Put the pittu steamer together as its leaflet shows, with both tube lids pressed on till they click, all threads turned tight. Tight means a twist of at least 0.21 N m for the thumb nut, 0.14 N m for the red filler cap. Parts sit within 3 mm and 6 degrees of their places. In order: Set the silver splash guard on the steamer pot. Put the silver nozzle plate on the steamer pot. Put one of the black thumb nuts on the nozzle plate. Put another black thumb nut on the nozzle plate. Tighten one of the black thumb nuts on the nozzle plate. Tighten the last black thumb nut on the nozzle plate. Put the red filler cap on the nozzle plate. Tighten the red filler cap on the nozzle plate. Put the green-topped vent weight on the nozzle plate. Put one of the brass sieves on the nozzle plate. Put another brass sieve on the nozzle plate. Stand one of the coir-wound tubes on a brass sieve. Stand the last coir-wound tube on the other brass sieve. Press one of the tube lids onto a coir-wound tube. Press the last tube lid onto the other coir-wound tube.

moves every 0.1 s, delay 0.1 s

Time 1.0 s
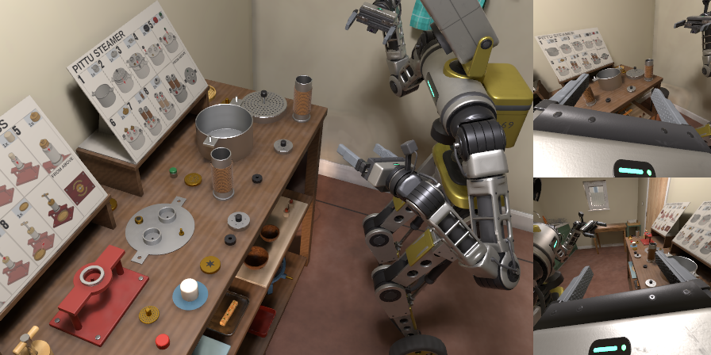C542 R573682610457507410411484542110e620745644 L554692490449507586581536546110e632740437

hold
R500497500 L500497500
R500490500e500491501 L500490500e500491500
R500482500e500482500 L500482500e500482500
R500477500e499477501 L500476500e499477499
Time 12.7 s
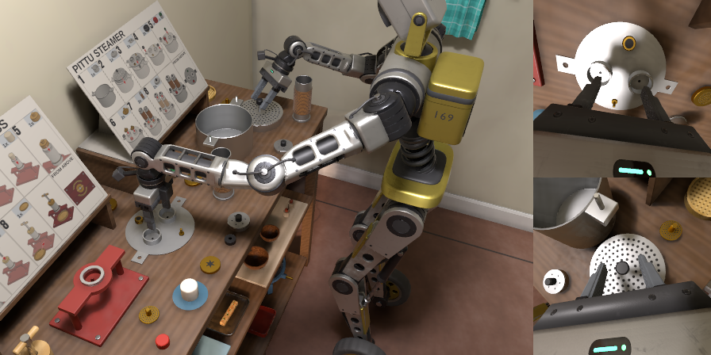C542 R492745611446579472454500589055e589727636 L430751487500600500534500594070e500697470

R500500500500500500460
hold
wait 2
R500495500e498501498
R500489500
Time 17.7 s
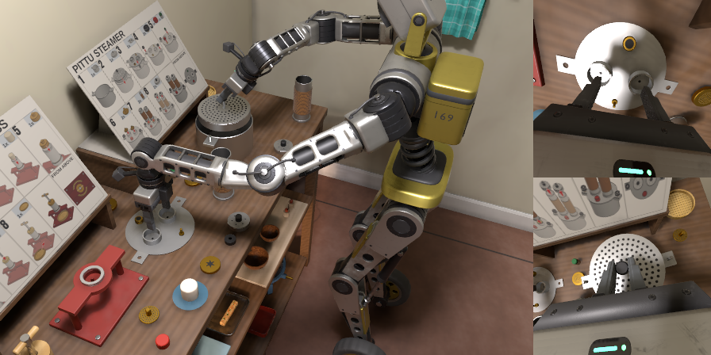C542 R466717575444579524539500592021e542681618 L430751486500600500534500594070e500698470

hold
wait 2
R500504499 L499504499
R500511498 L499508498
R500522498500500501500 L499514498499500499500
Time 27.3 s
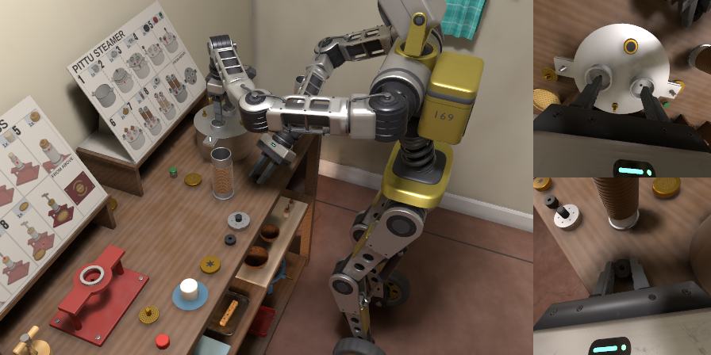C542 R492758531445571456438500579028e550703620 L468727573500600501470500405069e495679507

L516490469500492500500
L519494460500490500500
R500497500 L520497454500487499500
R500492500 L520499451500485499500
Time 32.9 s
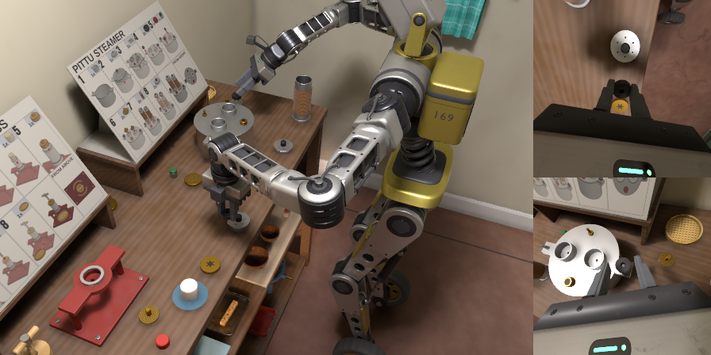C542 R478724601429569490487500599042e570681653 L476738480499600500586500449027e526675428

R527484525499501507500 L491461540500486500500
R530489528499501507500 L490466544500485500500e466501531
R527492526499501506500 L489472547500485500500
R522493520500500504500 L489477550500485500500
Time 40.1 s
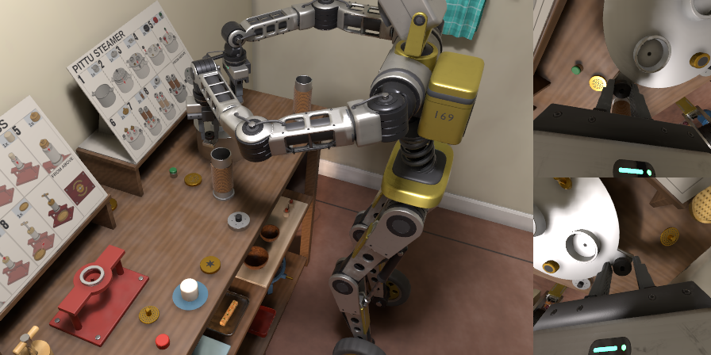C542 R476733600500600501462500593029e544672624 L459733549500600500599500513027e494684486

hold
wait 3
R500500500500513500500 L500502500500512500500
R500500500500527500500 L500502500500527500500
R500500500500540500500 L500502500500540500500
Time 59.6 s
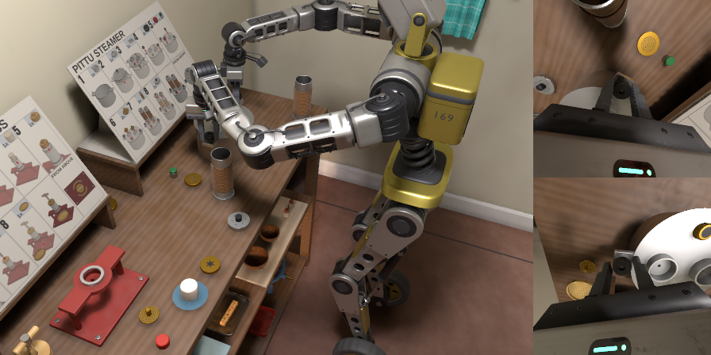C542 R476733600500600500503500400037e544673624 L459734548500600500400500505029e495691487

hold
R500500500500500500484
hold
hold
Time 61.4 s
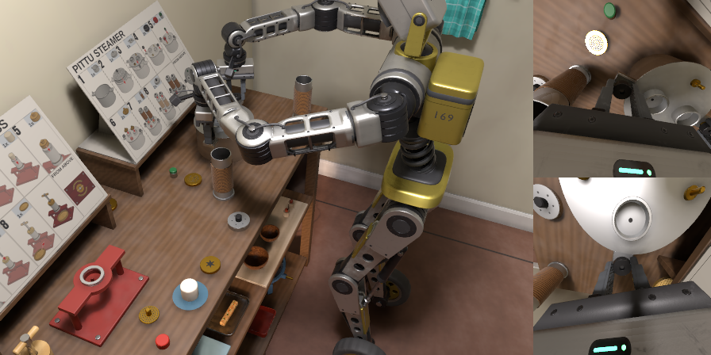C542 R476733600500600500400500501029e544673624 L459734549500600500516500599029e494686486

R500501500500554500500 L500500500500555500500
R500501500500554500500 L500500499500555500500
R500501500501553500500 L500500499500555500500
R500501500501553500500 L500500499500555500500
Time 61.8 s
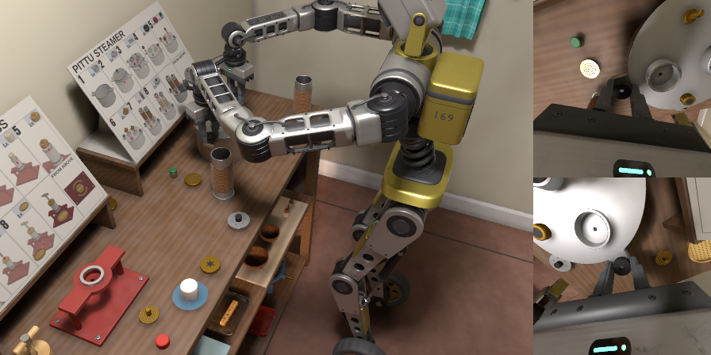C542 R476733600501600500431501572029e544673624 L459734549501600500583499556029e494684486

R500501500501554500500 L500500499500555500500
R500501500501554501500e500495501 L499500499500555501500
R500501500501553501500 L499500499500555501500
R500501500501553500500 L499500499500554500500
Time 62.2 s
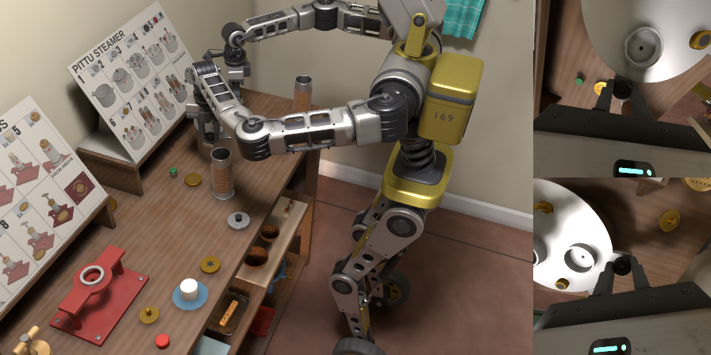C542 R476734600500600500502500600029e544672624 L459734549501600500598499478029e494683486

R500501500500554500500 L499500499500554500500
R500501501500554500500 L499500499501555500500
R500501501501554500500 L499500499501555500500
R500501501501554500500 L498500499500555501500
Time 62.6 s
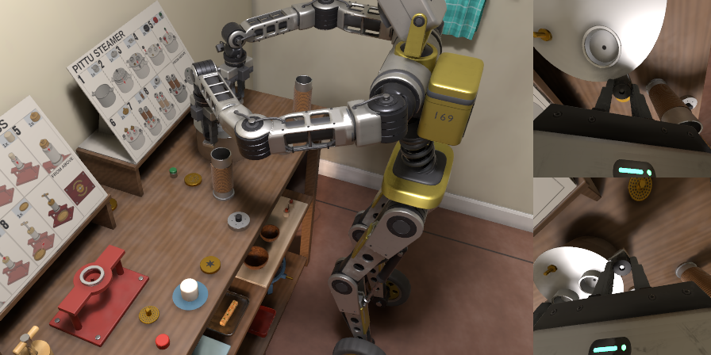C542 R476734600500600500573500569029e544672624 L460734549501600500552500414029e493682485

R500501501500553500500 L498500499500555501500
R500501501500553500500 L498500500500555501500
R500501501500554500500 L498500500501553501500
R500501501501554500500 L499500500501542500500
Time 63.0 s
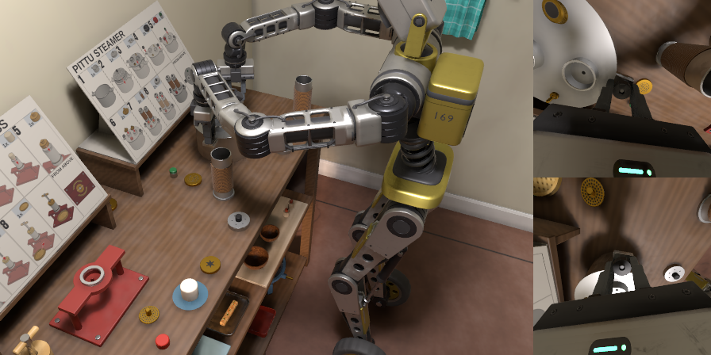C542 R476734600500600500600500497029e544672624 L459734549501600500474500403029e493681485

R500501501501552500500 L499500500500526500510
R500501501500541500500 L499500500500501500508
R500501501500526500510 L500500500500478500500
R500501501500501500508 L501500501500460500500
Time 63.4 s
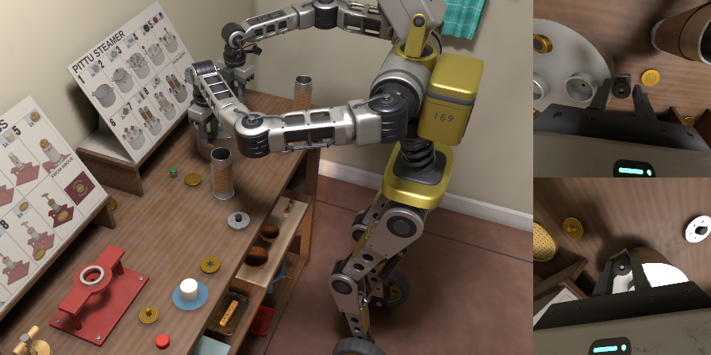C542 R476734600501600500577500436029e544671624 L459734548500600500453500412037e493680485

R500501501500478500500 L500500501500450500500
R500499499500461500500 L500501500500446500500
R500499499500451500500 L500501500500445500500
R500500499500447500500 L500500500501445500500
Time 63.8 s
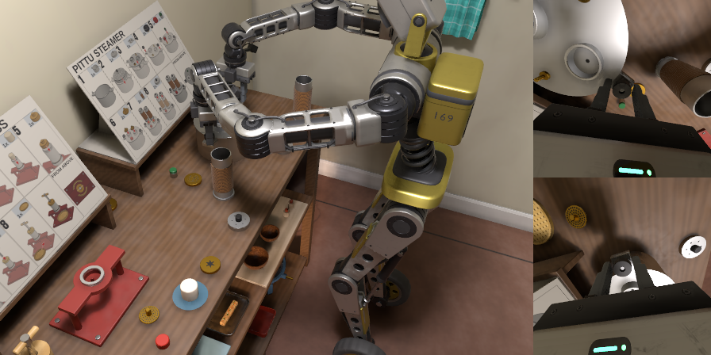C542 R476734600501600500595500468037e544671624 L459734548500600500524500403037e493681485

R500500500500447500500 L500499500501445500500
R500500500500447500500 L500500500500445499500
R500500500500446499500 L500500500500445499500
R500500500500446499500 L500500500500445500500
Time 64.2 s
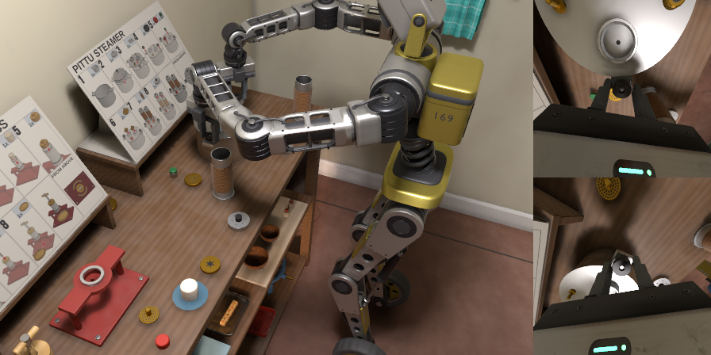C542 R476734600500600501590500544037e544672624 L459734549501600500587500450037e494682485

R499500500499446500500 L500500500500445500500
R500500500499447500500 L501501500500445500500
R500500500500447500500 L500500500500445500500
R500500500500446500500 L500500500500445500500
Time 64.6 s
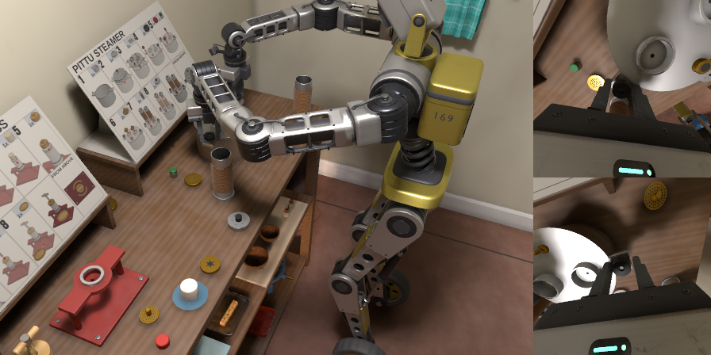C542 R476734600501600500532500595037e544672624 L459734549500600500596500529037e494684485

R500500500500446500500 L500500500500445500500
R500500500500447500500 L500500500500445499500
R500500500500447500500 L500500500500445499500
R500500500500447500500 L500500500500445500500
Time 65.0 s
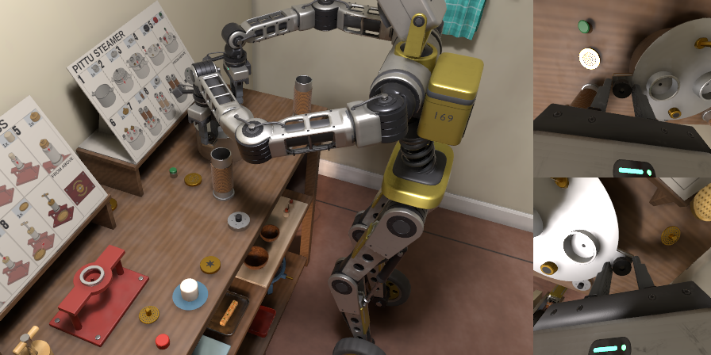C542 R476734600500600501455500589037e544673624 L459734549501600501545499589037e494685486

R500500500500446499500 L500500500500445500500
R500500500500446499500 L500500500500446500500
R499500500499447500500 L500501500499446500500
R500500500499447500500 L500500500500445500500
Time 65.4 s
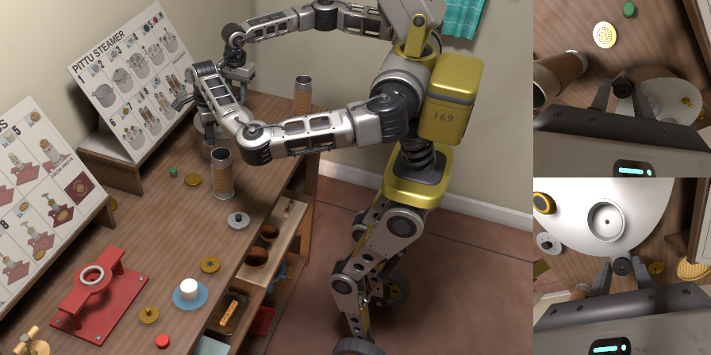C542 R476734600501600501405500530037e544673624 L459734549500600500467500594037e494687486

R500500500500447500500 L500500500500445499500
R500500500500446500500 L500500500500445499500
R500500500500446499500 L500500500500447500500e502508503
R500500500500447499500 L500500500500458500500
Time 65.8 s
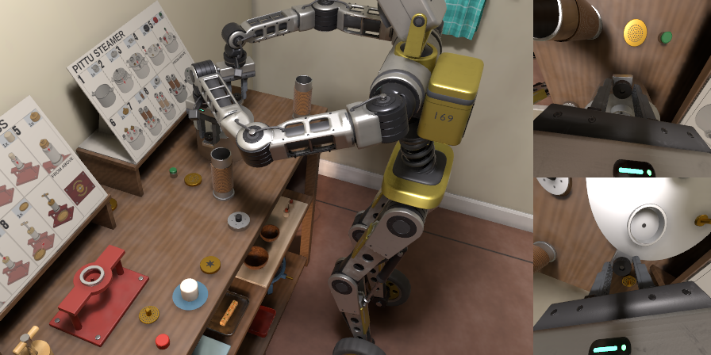C542 R476734600500600500411500454037e544673624 L459734549500600500409500541037e495688487

R500500500500447500500 L500500500500472500484
R500500500500446500500 L500500500500485500500
R500500500500448500500
R500500500500459499500
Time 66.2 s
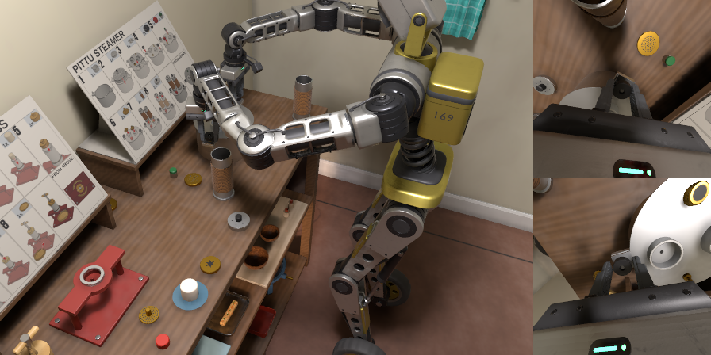C542 R476734600500600500470501405037e544673624 L459734549500600500400500505029e495691487

R500500501500473499500
R500500500500486500500
L500500500500500500504
hold
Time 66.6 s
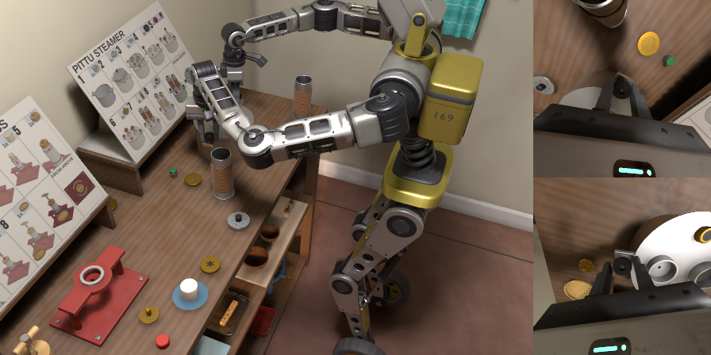C542 R476734600500600500505500400037e544673624 L459734549500600500400500506029e495691487

R500500500500500500484
hold
hold
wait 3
R500500501500514500500 L500500500500514500500
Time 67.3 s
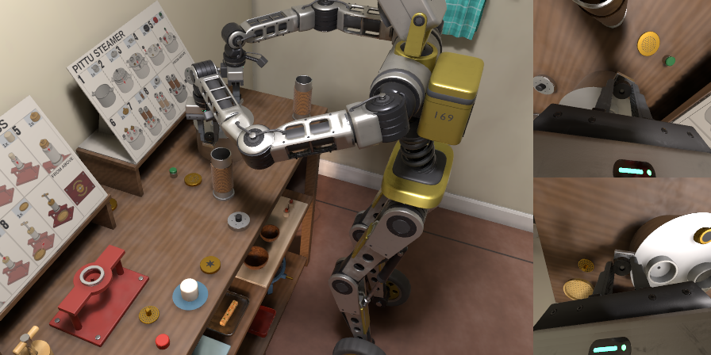C542 R476734600500600500505500400029e544673624 L459734549500600500400500505029e495691487

R500500501500528500500 L500500500500529500500
R500500501500541500500 L500500500500542500500
R500500500500549500500 L500500500500550500500
R500500500500552500500 L500500500500554500500
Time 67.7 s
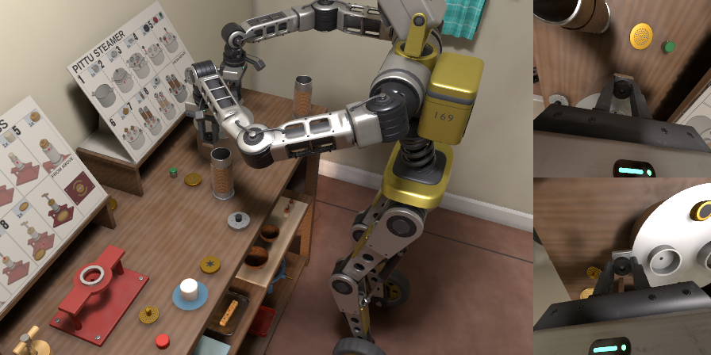C542 R476734600501600500469500405029e544673624 L459734549500600500409500542029e495689487

R500500500500553500500 L501500500500554501500
R500500500500554500500 L501500500500555501500
R500500500501554500500 L500500500500555500500
R500500500501553500500 L500500500500555500500
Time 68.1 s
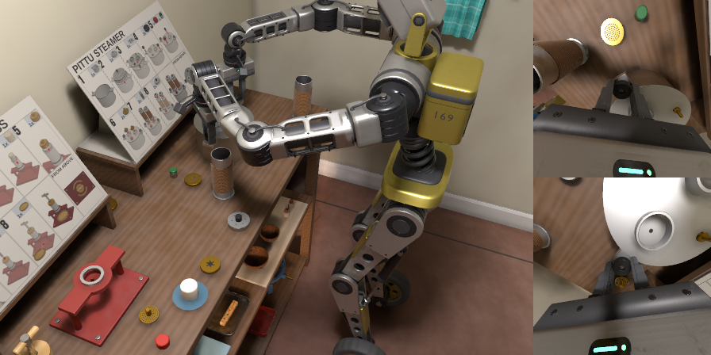C542 R476734600501600500411501454029e544673624 L459734549500600500466500594029e494687486

R500500500501553500500 L500500500500555500500
R500500500501554500500 L500500500500555500500
R500500500501554500500 L500500500500555500500
R500500500500553501500 L500500500500555500500
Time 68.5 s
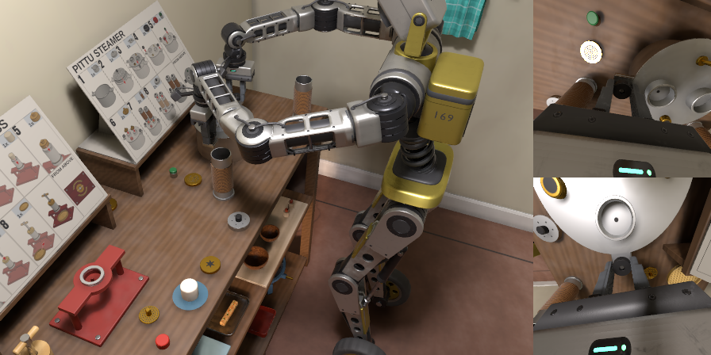C542 R476734600501600500405501531029e544673624 L459734549500600500545500589029e494685486

R500500500500553501500 L500500500500555500500
R500500500501554500500 L500500500500555500500
R500500500501554500500 L500500499501555500500
R500500500501554500500e501496500 L500500499501555500500
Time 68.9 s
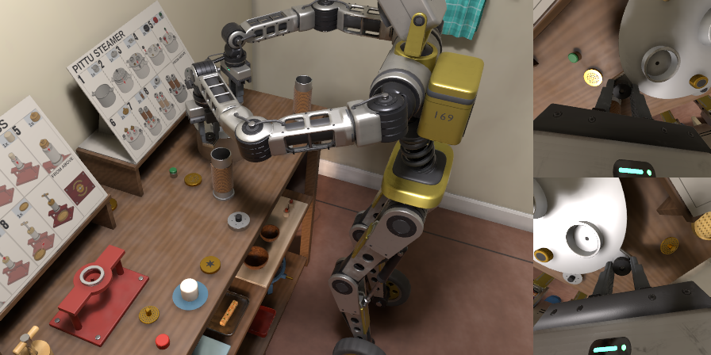C542 R476734600501600500455500589029e544673624 L459734549500600500596500529029e494684486

R500500501501553500500 L500500499500555500500
R500500501501553500500 L500500499500555500500
R500500501501554500500 L499500500500555501500
R500501501501554500500 L499500500500555501500
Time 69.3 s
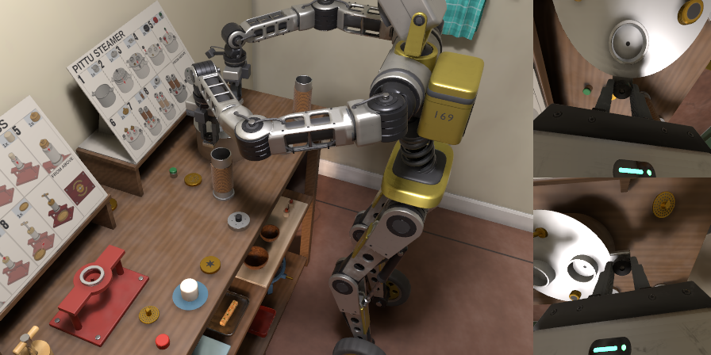C542 R476734600501600500531500595029e544672624 L459734549501600501587500450029e494682485

R500501501501554500500 L499500500500555501500
R500501501501554500500 L499500500500555501500
R500501501501553500500 L499500500500555501500
R500501501501553500500 L499500500500555500500
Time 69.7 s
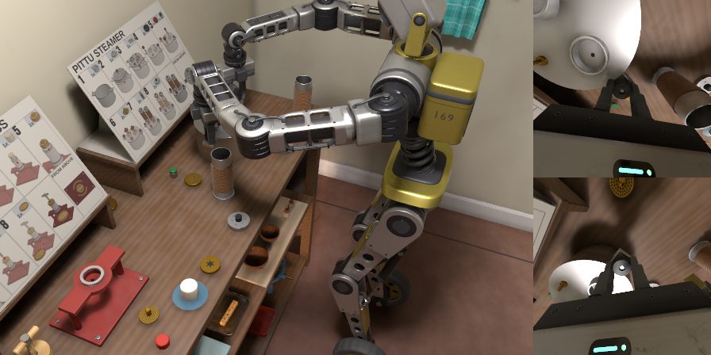C542 R476734600500600499590500544029e544672624 L459734549501600500524500403029e493681485

R500501501501554500500 L499500500500553500500
R500501501501554500500 L499500500500542500500
R500501501500551500500 L500500500500526501510
R500501501500541500500 L500500500500501501509
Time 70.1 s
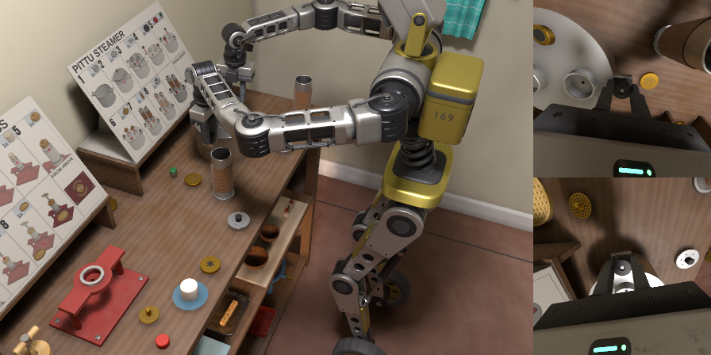C542 R476734600500600500595500468029e544672624 L459734549501600500453500412029e493680485

R500500501500526500510 L500500500500478500500
R500500501500502500508 L500500501500460499500
R500500500500478500500 L500500501500450500500
R500500499500461499500 L500500500500446500500
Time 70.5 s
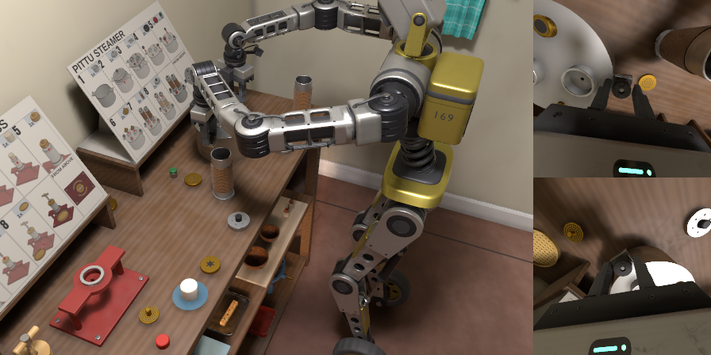C542 R476734600500600500577500436039e544672624 L459734549500600500474500403038e493680485

R500500499500451499500 L501500499500445500500
R500500499500447500500 L500500500500445500500
R500500499500446500500 L500500501500445500500
R500500500500447500500 L500500500500445500500
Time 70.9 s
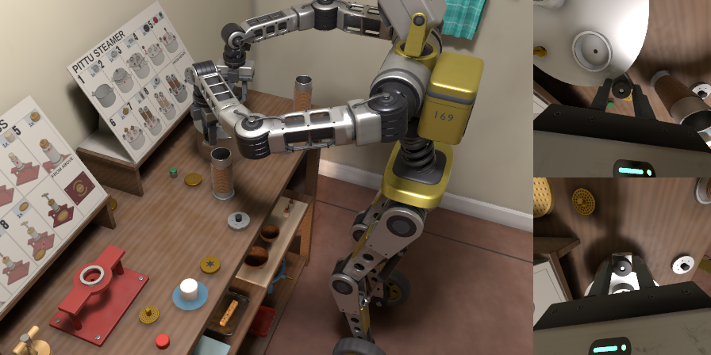C542 R476734600501600500600499497037e544672624 L459734548500600500552500414038e493681485

R500500500499447500500 L500501499500445500500
R500500500499446500500 L500501500501445500500
R500500500500446500500 L500500500501445500500
R500500500500447500500 L500499500500445500500
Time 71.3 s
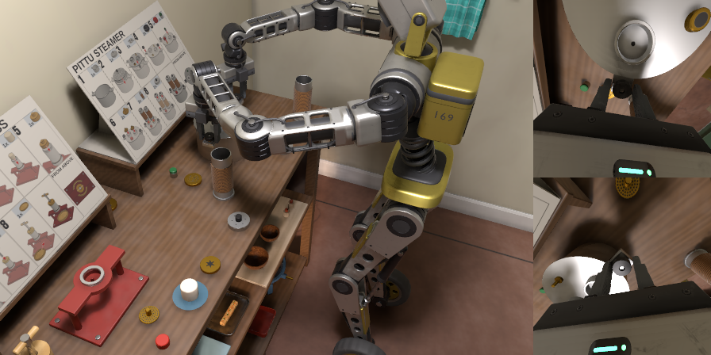C542 R476734600501600500573500569037e544673624 L459734549500600500598500479038e494683485

R500500500500447500500 L500500500500445499500
R500500500500446500500 L500500501500445499500
R500500500500446500500 L500500500500445500500
R500500500500447500500 L500500500500445500500
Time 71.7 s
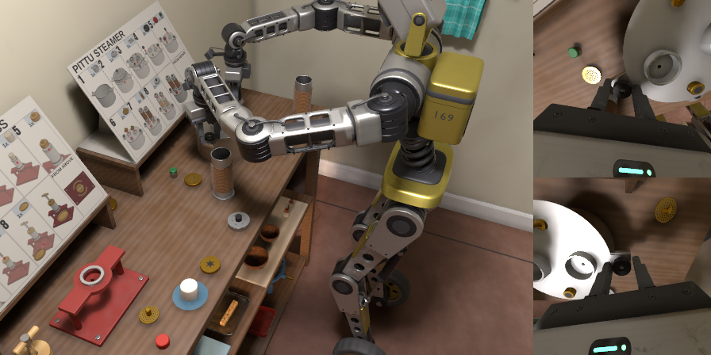C542 R476734600500600500502500600037e544673624 L459734549501600500583499556038e494684486

R500500500500447499500 L500500499500445500500
R500500500500446499500 L500500500499445500500
R500500500499446500500 L500500500500445500500
R500500500499447500500 L500500500500446500500
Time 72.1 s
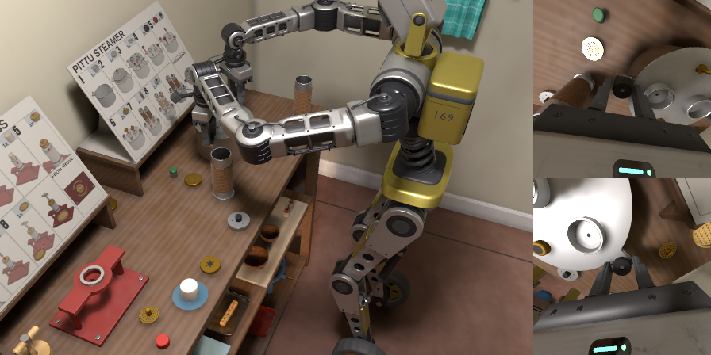C542 R476734600501600501431500572037e544673624 L459734548500600500516500599038e494685486

R500501500500447500500 L500501500500446499500
R500501500500447500500 L500500500500445499500
R500500501500446500500 L500500500500445500500e502508502
R500499500500446500500 L500500500500445500500
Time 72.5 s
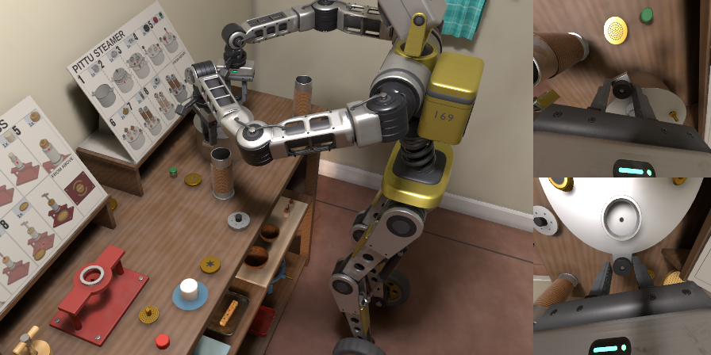C542 R476734600500600500400500502037e544673624 L459734548501600500440500580038e495687486

R500500500500447499500 L500500500500447500500
R500501500500447499500 L500500500500458500500
R500500500500446500500 L500500501500472500484
R500500500500446500500 L500500500500485500500
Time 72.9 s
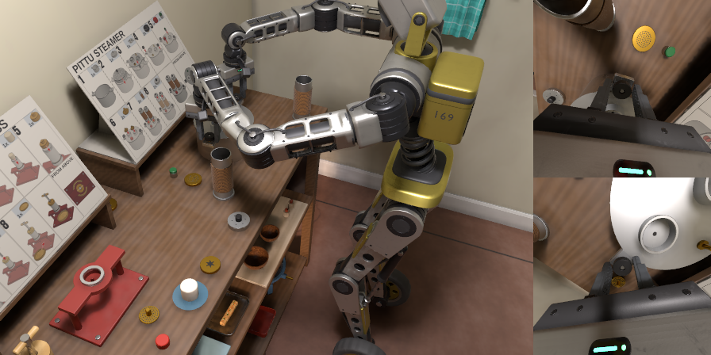C542 R476734600501600500428501430037e544673624 L459734549500600500402500519038e495690487

R500500500500449500500
R500500500500460500500
R500500500500472500500
R500500500500485500500 L500500500500501500504
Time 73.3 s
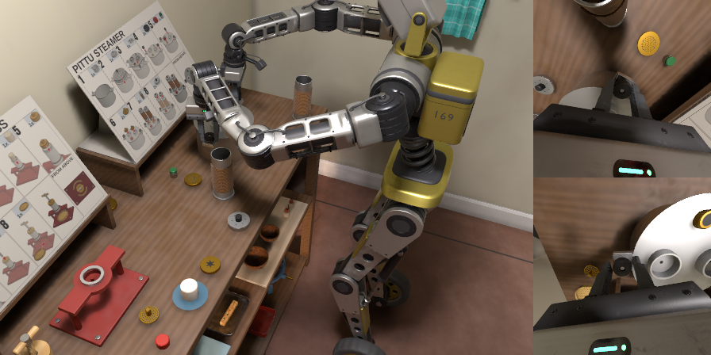C542 R476734600500600500492500400037e544674625 L459734549500600500400500505029e495690487

hold
hold
R500500500500501500484
hold
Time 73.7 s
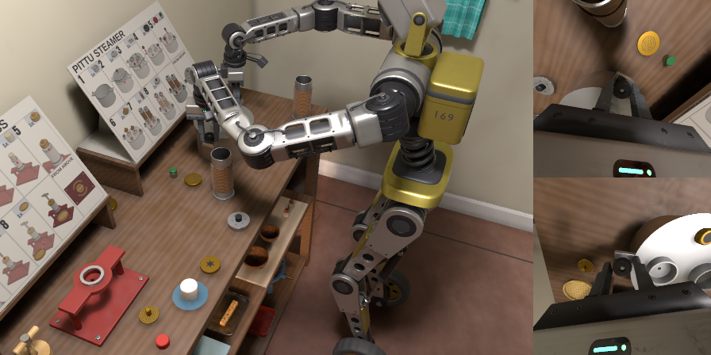C542 R476734600500600500505500400037e544674625 L459734549500600500400500506029e495690487

hold
hold
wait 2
L500500500500512500500
L500500500500527500500
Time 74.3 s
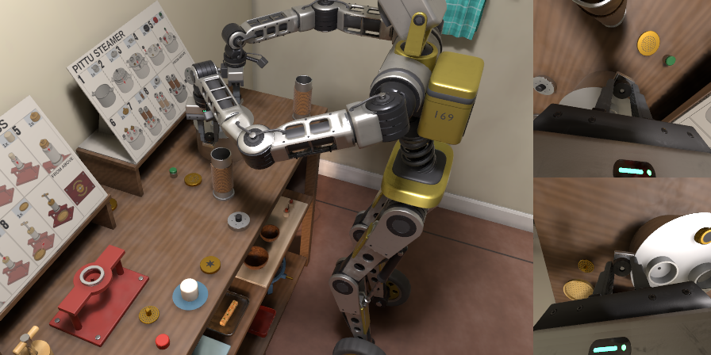C542 R476734600500600500505500400029e544674625 L459734549500600500400500506029e495690487

L500500500500539500500
L500500500500547500500
L500500500500551500500
L500500500500552500500
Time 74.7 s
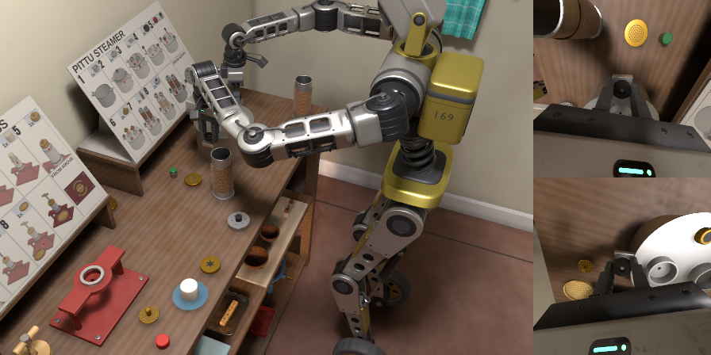C542 R476734600500600500505500400029e544674625 L459734549500600500417500556029e495689487

L500500500500552500500
R500500501500503500500 L500500500500552500500
R500500501500517500500 L500500500500552501500
R500500501500533500500 L500500500500552501500
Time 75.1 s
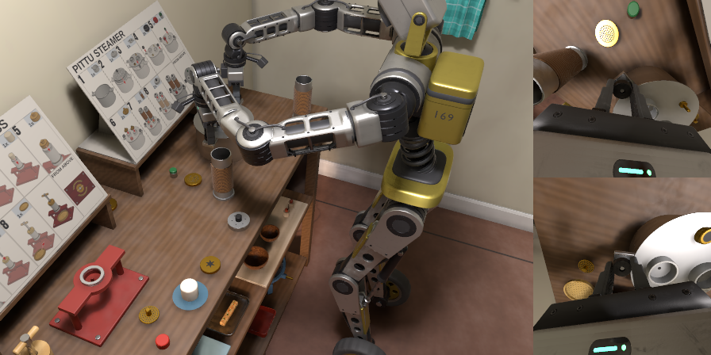C542 R476734600500600500503500400029e544674625 L459734549501600500479500598029e494687486

R500500501500544500500 L500500500500552500500
R500500501500549500500 L500500500500552500500
R500500501500551500500 L500500500500552500500
R500500501500552500500 L500500500500552500500
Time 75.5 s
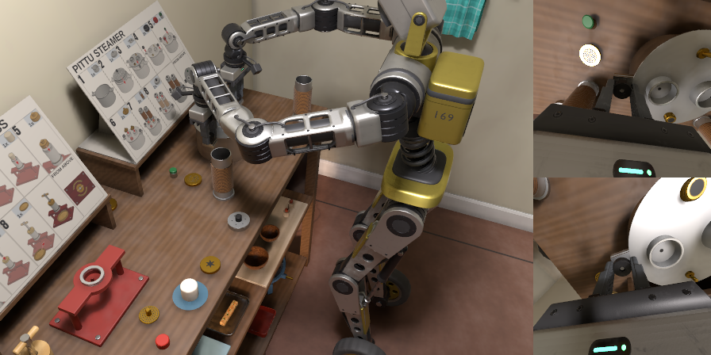C542 R476734600500600500448500415029e544674624 L459734549500600500552500585029e494685486

R500500501500553500500 L500500500500552500500
R500500500500553500500 L500500500500552500500
R500500500501553500500 L501500500500553500500
R499500500501552500500 L501500500501552500500
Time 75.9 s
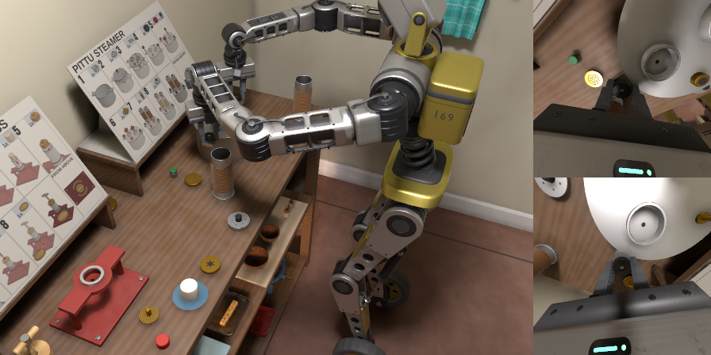C542 R477734600501600500403500475027e544674625 L459734548500600500597500526030e494683486

R499499499500547500500 L502500501501548500500
R499499499500542501500 L501500501500541500500
R499499499500534501500 L502499501500534500504
R499499500500526501500 L502499501500527500500
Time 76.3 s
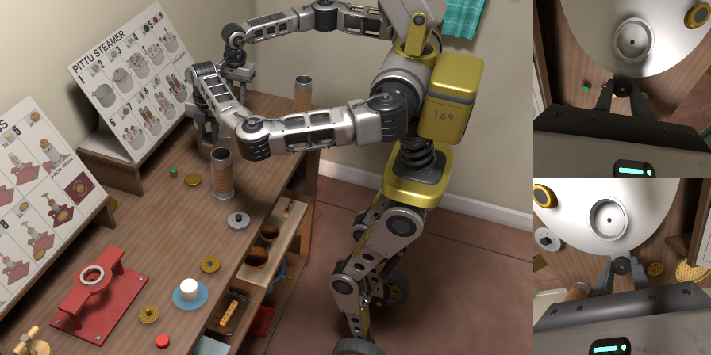C542 R477734600501600500409501542029e544674624 L459734548500600500591500460029e494682485

R499500500500515500500 L501500501500516500500
L502500501
R499500500500502500504 L502500501500502499500
hold
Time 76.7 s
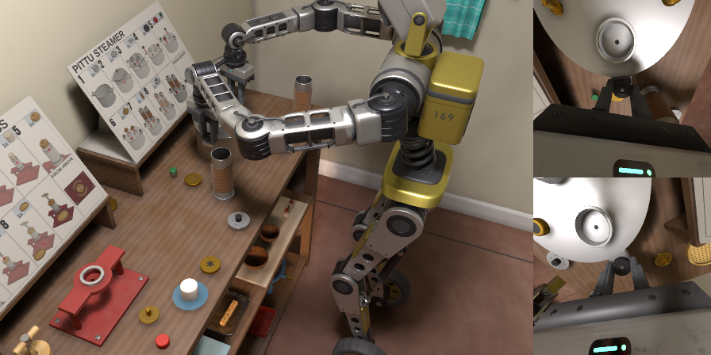C542 R477734600501600500421501562028e544674624 L459734548500600500579500439029e494682485

hold
hold
hold
R499500500500514501490 L501500500500514500490
R499500500500526501500 L501500501500526500500
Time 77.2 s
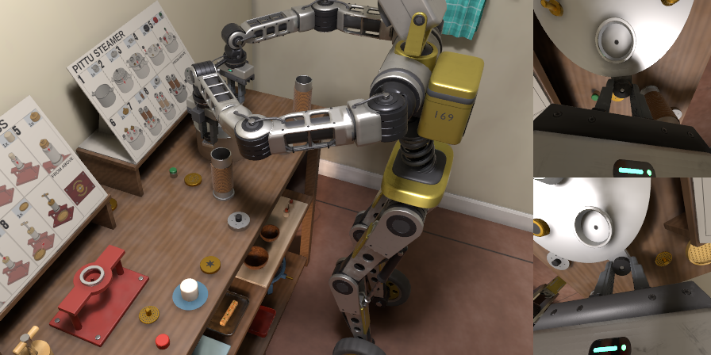C542 R477734600501600500423501564028e544674624 L459734548500600500577500437029e494682485

R499500500500520500500e500496499 L501500500500520500500
R499499500500509500500
L501500500
hold
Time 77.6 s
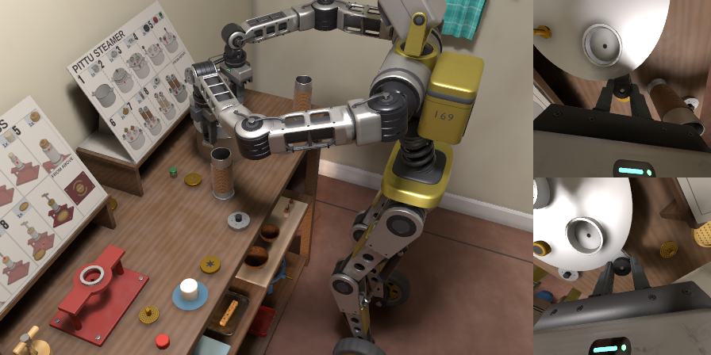C542 R477734600501600500439500579029e544673624 L459734549500600501561500421028e494682485

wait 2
R499499501500520501500 L501500500500506500500
R499499501500536501500 L501500500500511500500
R500500501501528500500 L501500500500508500500
R500500500501511500500
